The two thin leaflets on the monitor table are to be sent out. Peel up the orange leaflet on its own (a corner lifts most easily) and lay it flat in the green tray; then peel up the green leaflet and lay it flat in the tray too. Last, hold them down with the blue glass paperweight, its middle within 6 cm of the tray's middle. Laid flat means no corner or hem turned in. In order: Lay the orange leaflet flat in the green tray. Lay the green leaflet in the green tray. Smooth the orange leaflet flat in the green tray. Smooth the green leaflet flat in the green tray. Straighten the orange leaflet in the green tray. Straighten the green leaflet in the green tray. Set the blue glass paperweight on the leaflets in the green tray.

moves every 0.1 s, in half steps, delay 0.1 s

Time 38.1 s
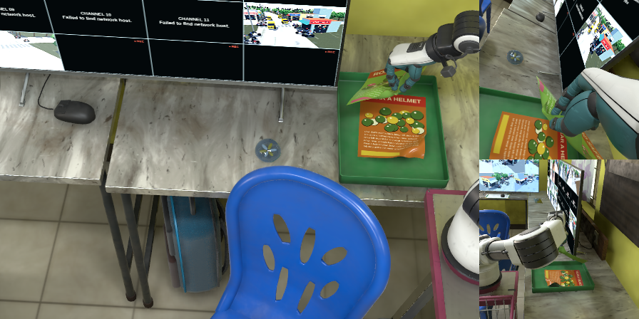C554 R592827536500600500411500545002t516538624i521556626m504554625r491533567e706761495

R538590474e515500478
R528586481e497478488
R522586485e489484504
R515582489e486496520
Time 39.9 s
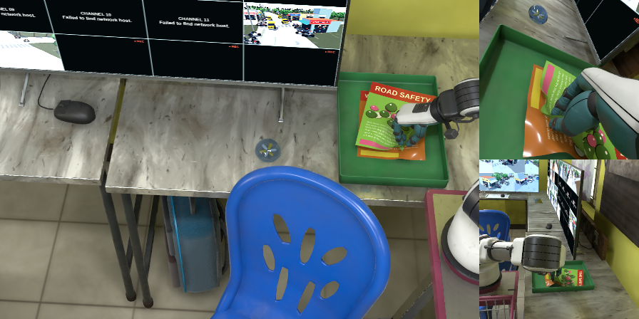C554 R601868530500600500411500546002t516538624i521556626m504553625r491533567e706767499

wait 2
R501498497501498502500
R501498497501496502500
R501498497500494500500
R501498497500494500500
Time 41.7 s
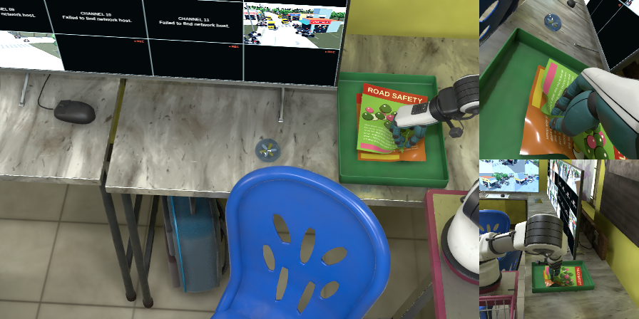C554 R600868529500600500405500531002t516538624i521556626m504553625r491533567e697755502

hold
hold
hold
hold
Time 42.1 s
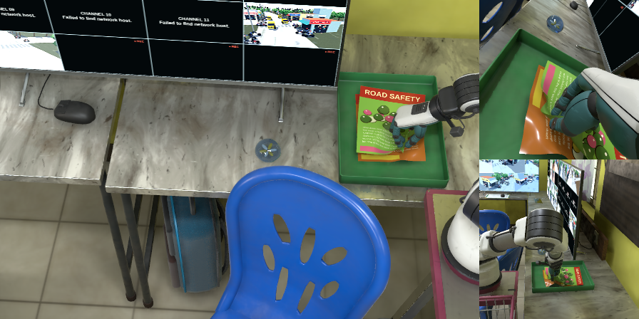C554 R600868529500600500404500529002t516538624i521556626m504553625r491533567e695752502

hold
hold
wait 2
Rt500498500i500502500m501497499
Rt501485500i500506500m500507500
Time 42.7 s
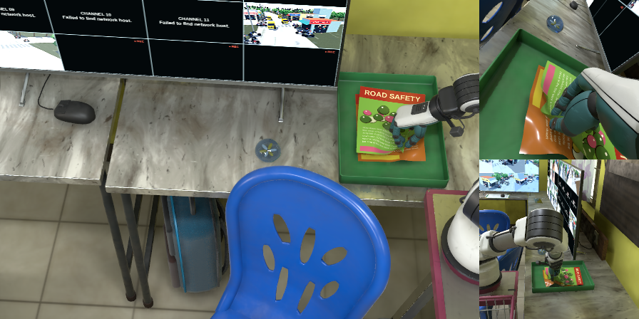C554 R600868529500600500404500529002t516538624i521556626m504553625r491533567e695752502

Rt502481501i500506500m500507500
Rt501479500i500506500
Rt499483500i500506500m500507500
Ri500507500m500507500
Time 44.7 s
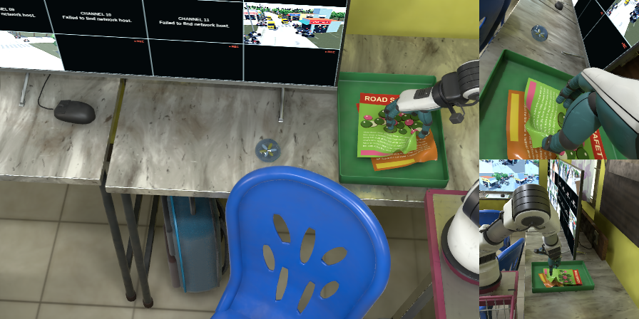C554 R598852529500600499409500541060t516509625i521584626m504584626r491533567e689737493

R490462499500510500500e457450474
R495480499e476474486
Re491492496
Re501500502
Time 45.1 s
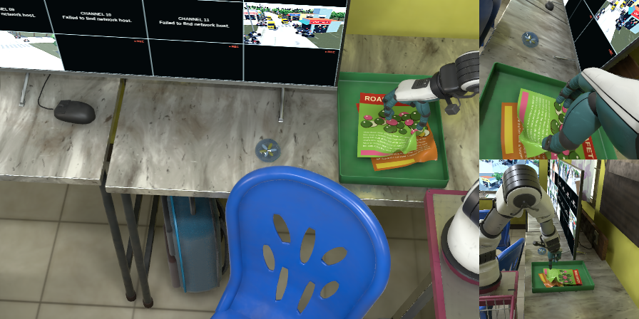C554 R596846529500600499411501546060t516509625i521584626m504584626r491533567e680725487

Re501500502
Re500500500
Re500500500
Rt500507500i500496500m500497500
Rt500517500
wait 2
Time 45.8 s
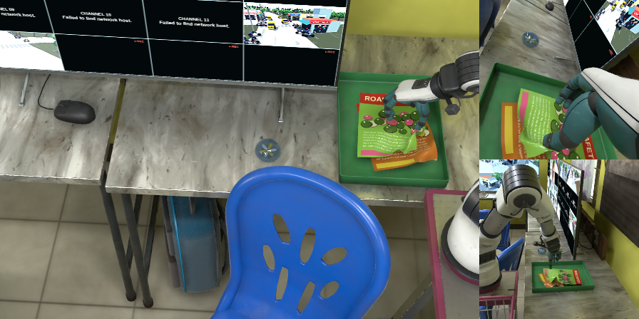C554 R596846529500600499411501546050t516516625i521581626m504582626r491533567e680725487

hold
hold
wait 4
R505508497497504502500
R510520497494508506500
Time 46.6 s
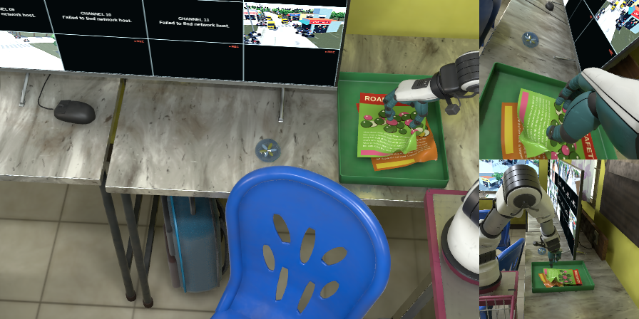C554 R596846529500600499411501546040t516526625i521580626m504581626r491533567e680725487

R515532498493514508500
R519538496493518511500e603620519
R520544498491518512500e591622514
R519546496490518510500
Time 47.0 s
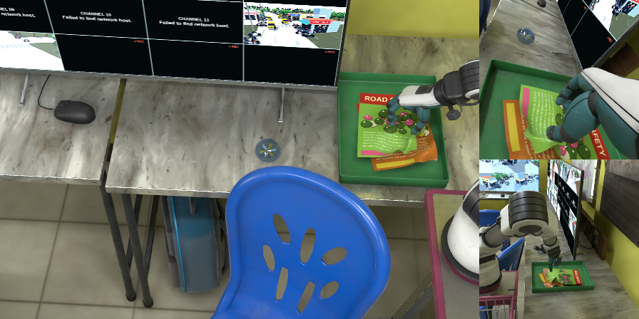C554 R598852529494600494416498554040t516526625i521580626m504581626r491533567e696743491

R512542497495512507500
R507536496500508504500
R503530498
R503524498
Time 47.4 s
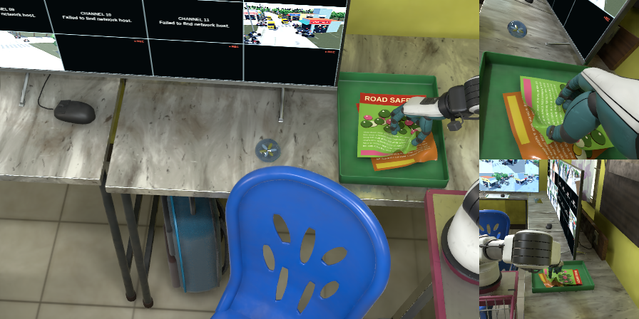C554 R601862528488599491421496561040t516526625i521580626m504581626r491533567e709764493

R502520496502500499500
R501520497504500500500
R501518497e505526509
R502516499e499514510
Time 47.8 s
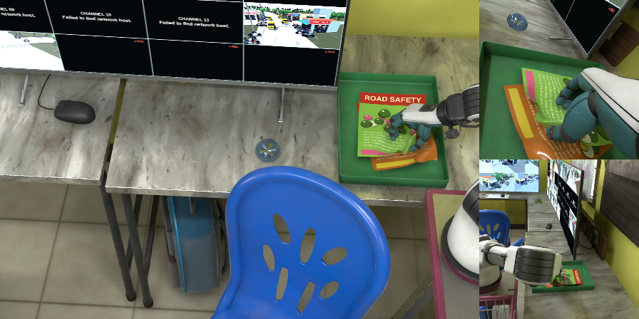C554 R601867528488599492421495562040t516526625i521580626m504581626r491533567e712774494

R502510499502500499500e497506506
R502506499
Rt500501500
hold
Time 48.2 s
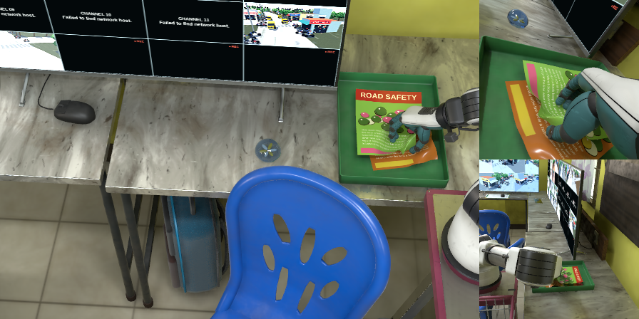C554 R601869528488599493421495562040t517526625i521580626m504581626r491533567e711773495

Rt499501499
Rt499502499
Rt499503499
Rt499505499
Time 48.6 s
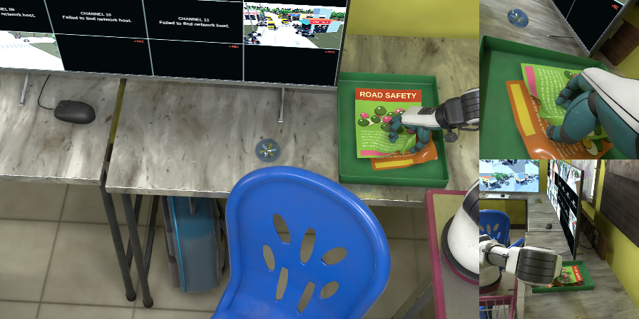C554 R601869528489599493421495562040t517526624i521580626m504581626r491533567e711773495

Rt499506499
Rt500507499
Rt500507499
hold
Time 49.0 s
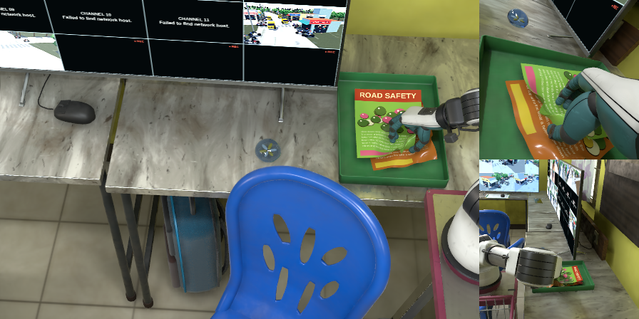C554 R601869528488599494421495562037t517528623i521580626m504581625r491533567e712774495

Rt499502500
Rt499499501
Rt499495501
Rt499492502
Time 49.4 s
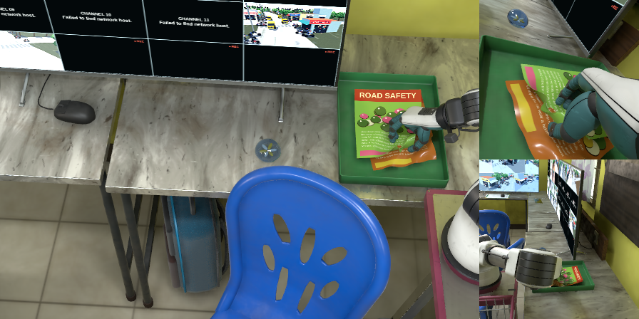C554 R601869528488599494421494562035t517531623i521580626m504581625r491533567e712774495

Rt499489502
Rt498487502
Rt498485502
Rt498484501
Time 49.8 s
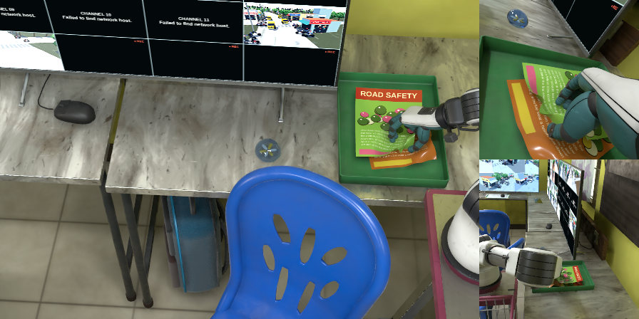C554 R601869528488599494421495562037t517529624i521580626m504581626r491533567e711774495

Rt498484501
hold
Rt499492501
Rt499498501
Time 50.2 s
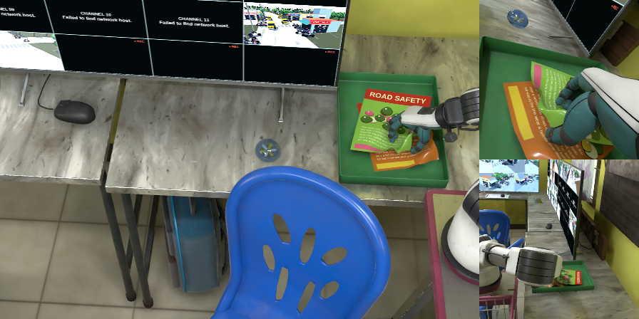C554 R601869528488599493421495562043t516522624i521580626m504581626r491533567e711774495

Rt500503501
Rt500507500
Rt500510499
Rt500512498
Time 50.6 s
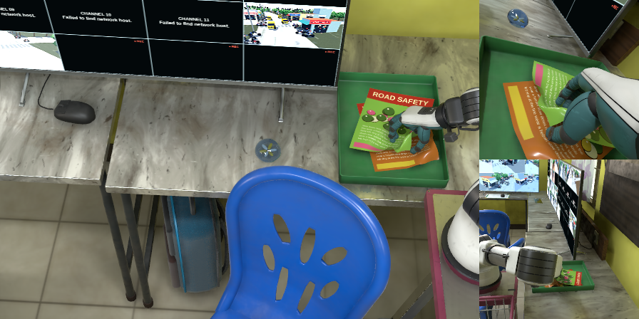C554 R601869528489599493421495562041t516525625i521580626m504581626r491533567e711773495

Rt500512498
Rt500508498
hold
Rt498503499
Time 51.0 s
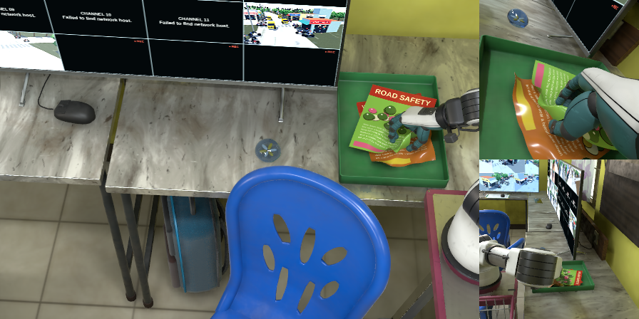C554 R601869528488599494421494562029t517536623i521580626m504581625r491533567e712775495

Rt497502499
Rt497502499
hold
hold
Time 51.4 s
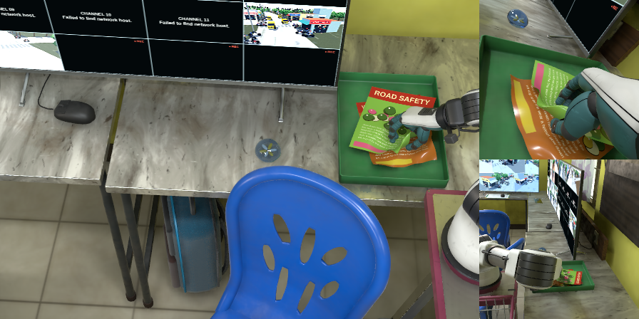C554 R601869528488599494421494562028t515538622i521580626m504581625r491533567e712775495

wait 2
R501490497499498498500
R501478497498494497500
R499462498499492494500t499501500
R499452498500490493500
R501450497500488493500e435382491
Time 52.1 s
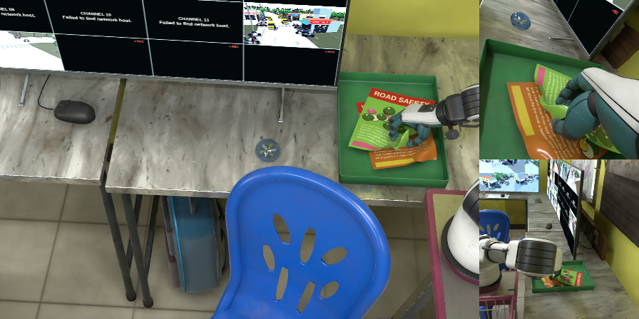C554 R601866528490599493419496559027t514539621i521580626m504581626r491533567e708765495

R501452497499488491500e425378486
R500460500499492494500e426396487
R500468500500494496500e435420487
Re461454493
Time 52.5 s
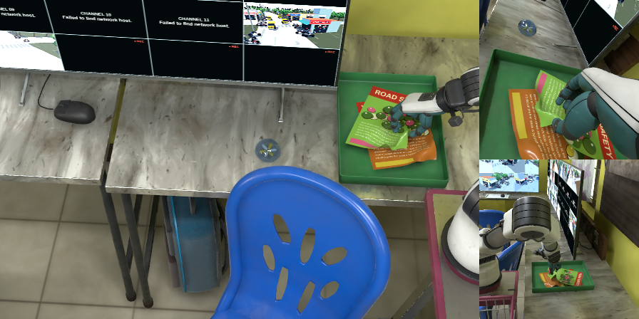C554 R601856528497600493415501553026t513539621i521580626m504581626r491533567e694741493

R502492499
hold
hold
Rt501493502i500496500m500496500
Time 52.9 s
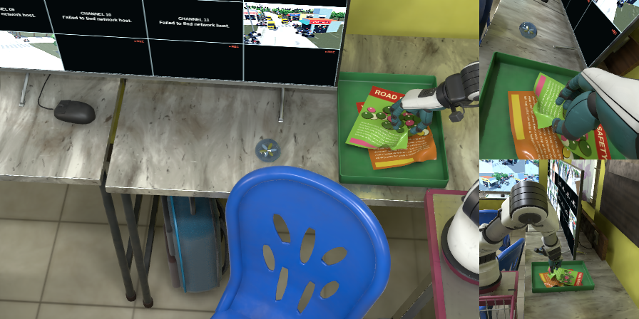C554 R601854528498600493414502551026t513539621i521580626m504581626r491533567e688735491

Rt502488503
Rt503488503
Rt502492501
hold
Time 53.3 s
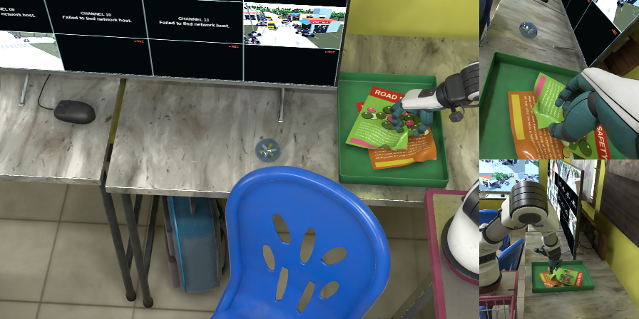C554 R601854528498600492414502551033t515529624i521576626m504577626r491533567e688735491

hold
Rt500499500
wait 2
R492500498
R481504499503498501500
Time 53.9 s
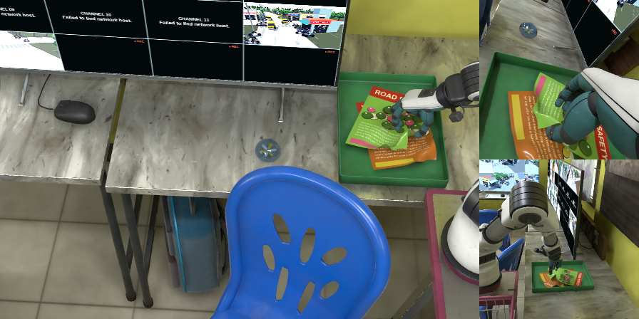C554 R601854528498600492414502552037t516525624i521576626m504577626r491533567e688735491

R473506502504496500500
R469506502506496499500
R470506501506496499500
R479504500
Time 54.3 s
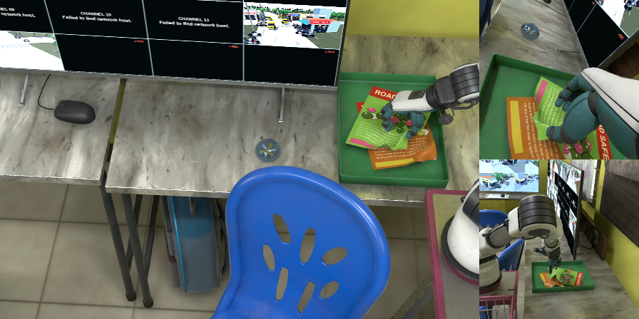C554 R594856529498600495413501549037t516525624i521576626m504577626r491533567e692744497

R490500499
hold
hold
hold
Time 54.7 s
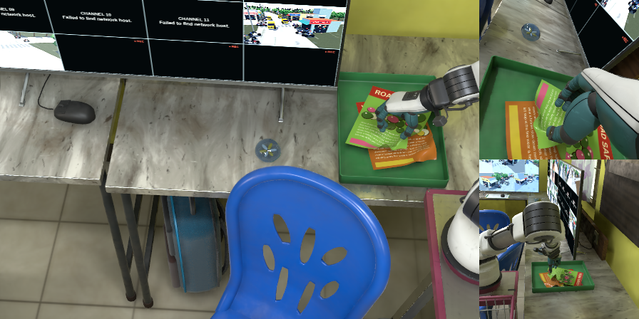C554 R592857529499600496413501549037t516525624i521576626m504577626r491533567e693748501

R503510498504500500500
R503520498507500500500
R503522498505500501500e533564513
R502522499
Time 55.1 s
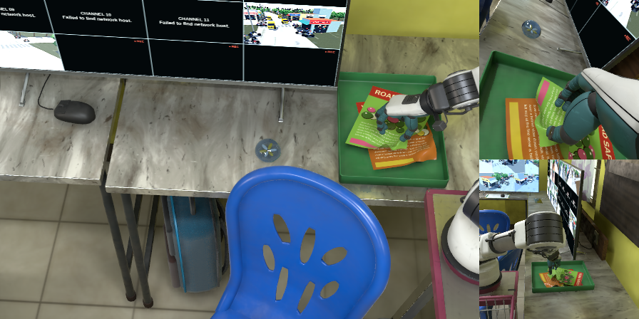C554 R592860529498600499413499549037t516525624i521576626m504577626r491533567e696754502

R502522499503500501500
R501520497
R502518496
R501520497
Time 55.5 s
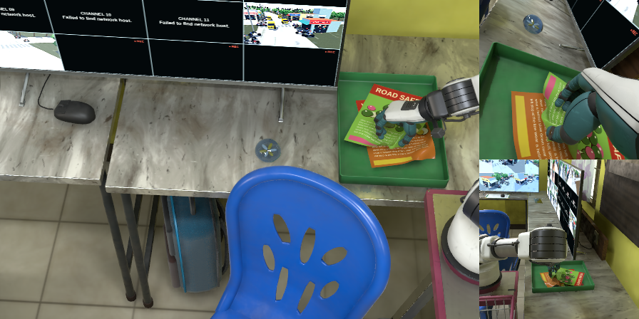C554 R592865529498600500413498549037t516525624i521576626m504577626r491533567e700764505

R502520499
R502518499
hold
R502502499502500499500
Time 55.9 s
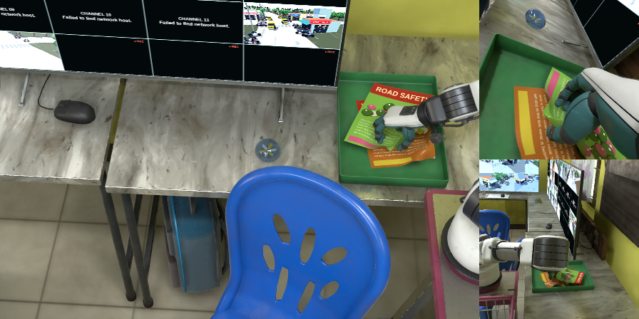C554 R593869529498600500413498549037t516525624i521576626m504577626r491533567e701769507

hold
Rt501500501
hold
R502500499t501499501
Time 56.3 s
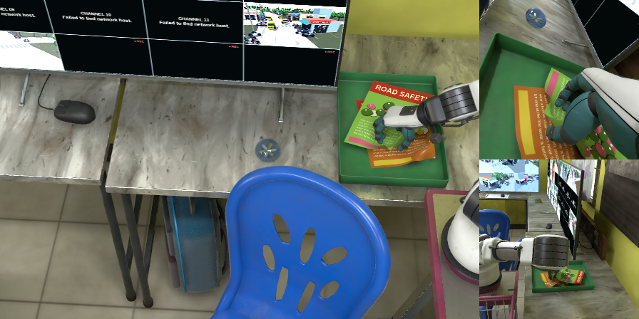C554 R593869529499600501413498549036t516525624i521576626m504577626r491533567e701769507

R502490499
R502476499498500501500t501498500e495472491
R501460497496500500500t500500499e484444484
R499450498496500500500
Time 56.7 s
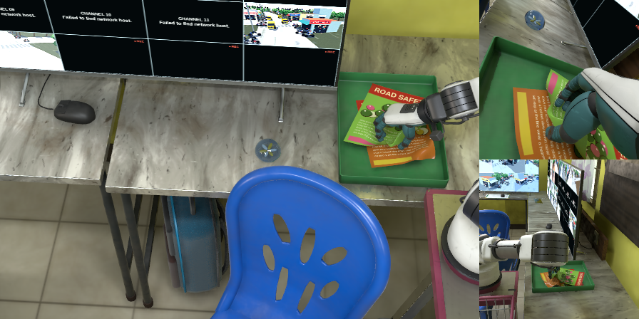C554 R593866529499600500413499549038t517524625i521576626m504577626r491533567e700766506

R490454503
R480460509
R475474510503500501500
R479486508505500501500
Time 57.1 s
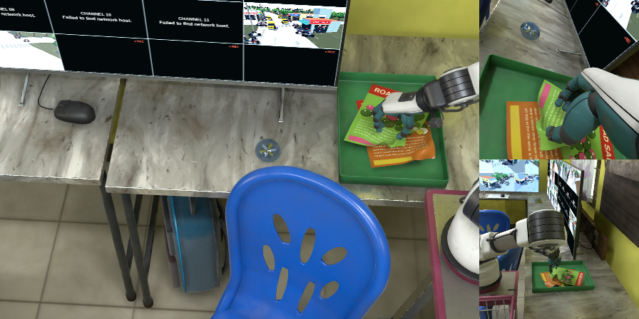C554 R590858531499600499413500549037t517525624i521576626m504577626r491533567e694753504

R489494504
hold
hold
hold
Rt499509501
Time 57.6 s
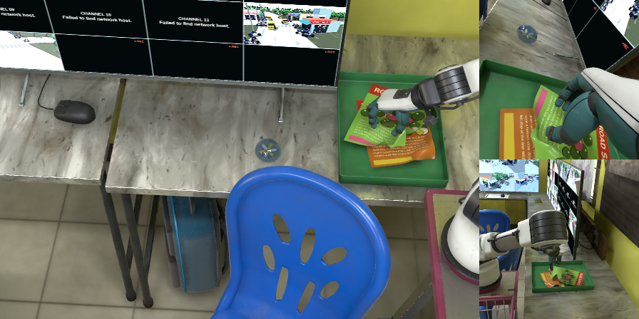C554 R587857532498600500413498549037t517525624i521576626m504577626r491533567e692754506

hold
Rt500508500
hold
hold
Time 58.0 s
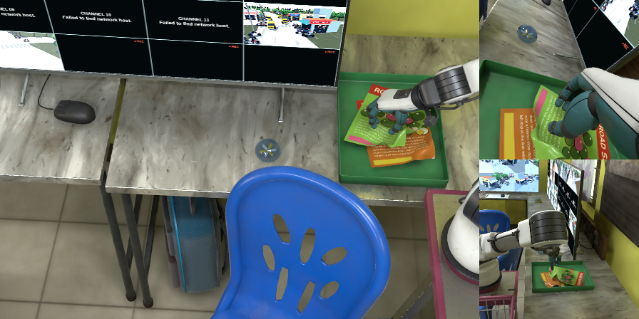C554 R587857532498600501413498549028t516534625i521576626m504577626r491533567e693754506

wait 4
R502498499500504500500
R504498502499510498500
R506498503499516498500
R506498503499518498500e513526506
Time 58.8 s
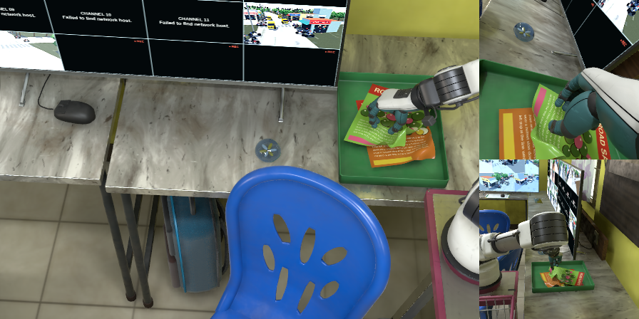C554 R588857532499600500415499553027t516534625i521576626m504577626r491533567e693755506

R507498505499518498500
R506500506499518498500
R506500506499518498500
R506500506499520498500
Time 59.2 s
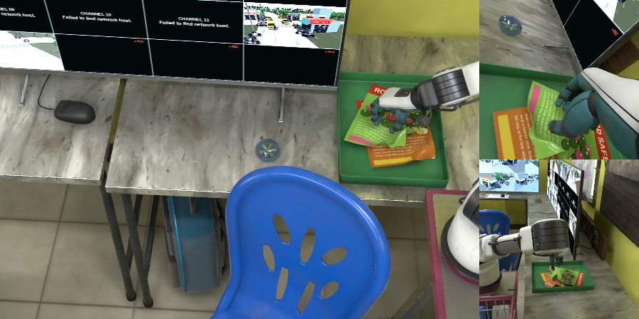C554 R589858534500600499423501564027t516534625i521576626m504577626r491533567e695759507

R507498505499520498500
R506498503500518500500
R506498503499518498500e502516508
R506498506497518499500e499514510
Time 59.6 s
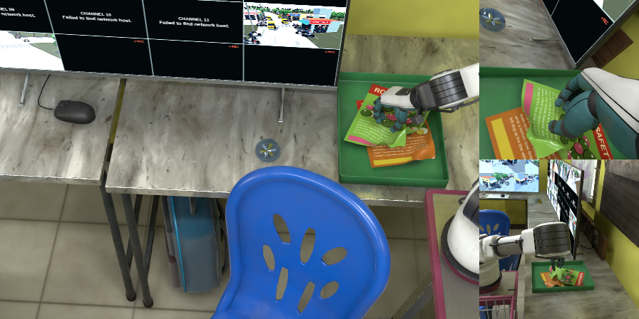C554 R590858535501600498432502574027t516534625i521576626m504577626r491533567e695761508

R506498506499518498500
R506500503499518498500
R505508501500514500500
R504516502500510500500
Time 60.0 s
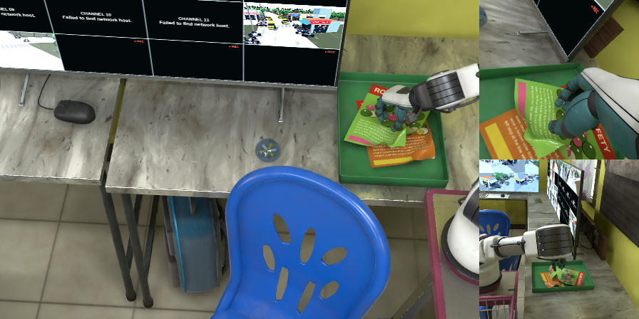C554 R591859536501600496443504582027t516534625i521576626m504577626r491533567e694763510

R503522501502506499500
R501524497e491516517
R502526496503500501500e490512515
R501526497e492510514
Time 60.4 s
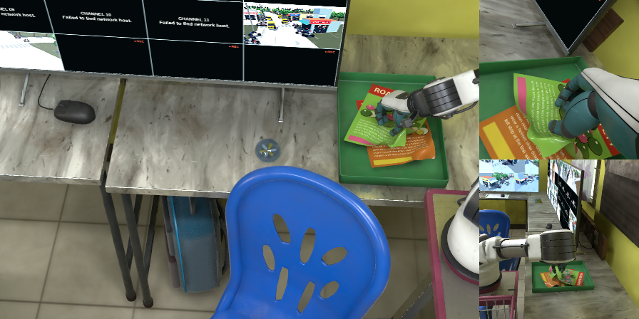C554 R591864537501600497446503584027t516534625i521576626m504577626r491533567e694768513

R502524499e492512514
R502520499503500501500e491510512
R502512499
hold
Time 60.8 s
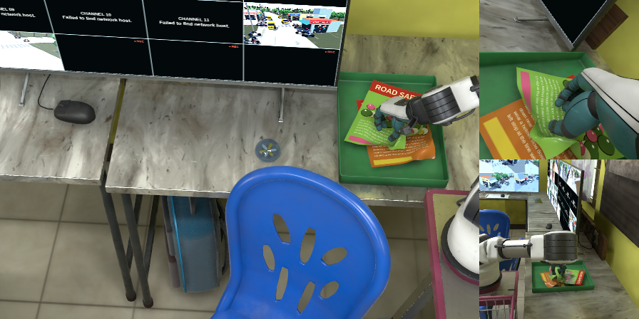C554 R591869537501600499446501584027t516534625i521576626m504577625r491533567e692770516

hold
hold
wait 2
Rt500496500
Rt500482500
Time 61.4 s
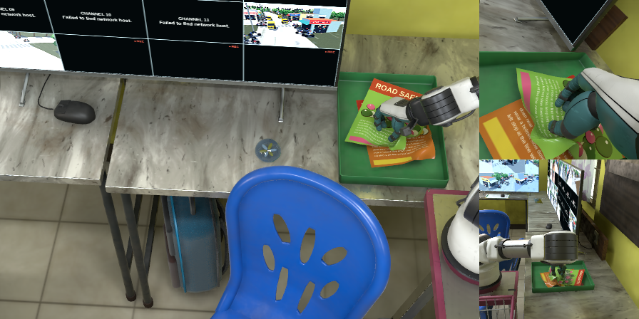C554 R591869537501600499446501584027t516534625i521576626m504577625r491533567e692770516

Rt501479501
R502500496t500478500
hold
hold
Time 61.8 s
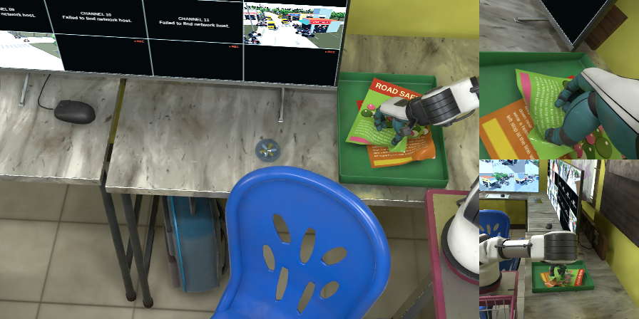C554 R591869537501600499446501584040t517519625i521574625m504575625r491533567e692770516

hold
hold
hold
R502500499497500499500
R502500499496500498500
